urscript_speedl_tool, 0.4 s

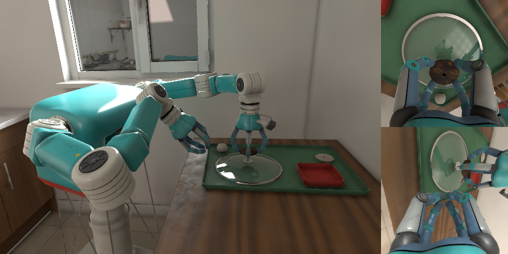R 29 322 735, 66 74 9, 55 -40 -73, 13, tips 0 -14 123, 13 0 123, 0 13 123, -13 0 123. L 173 360 781, 0 100 1, -22 1 -98, 51, tips 0 32 122, 33 0 123, 0 -33 123, -32 0 123. Base. Camera 433, -1 33 94, 100 4 0

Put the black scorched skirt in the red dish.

speedl(in_tool([-0.009, 0.003, -0.005, 0.00, 0.00, 0.00]), a=5) # right
rq_move(229) # right
set_thumb([0.000, 0.000, 0.000]) # right
set_index([0.000, 0.000, 0.000]) # right
set_middle([0.000, 0.000, 0.000]) # right
set_ring([0.000, 0.000, 0.000]) # right
speedl(in_tool([0.009, -0.044, 0.002, 0.00, 0.00, -0.09]), a=5) # left
rq_move(182) # left
set_thumb([0.000, 0.000, 0.000]) # left
set_index([0.000, 0.000, 0.000]) # left
set_middle([0.000, 0.000, 0.000]) # left
set_ring([0.000, 0.000, 0.000]) # left
set_base([-0.008, 0.006, -0.095])
